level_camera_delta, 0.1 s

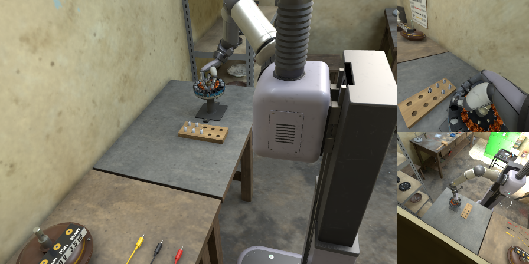R -24 619 1099, -3 84 -54, -100 0 7, 5, tips 13 27 104, 13 50 105, 6 38 53, -9 36 47. Base. Camera 1586, -7 61 79, 99 11 0

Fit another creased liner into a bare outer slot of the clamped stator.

R500498494494503504503t500499500i499503500m500500502r500499503 B500500500
